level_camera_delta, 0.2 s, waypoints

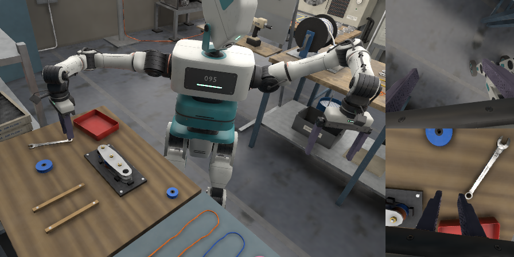R -431 757 890, 1 100 0, -66 1 75, 32. L 517 604 704, 0 100 0, -99 0 11, 128. Base. Camera 845, 6 61 79, 100 -9 0

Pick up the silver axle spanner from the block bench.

R447513508500517502500 L500500500500500500500 B500500500
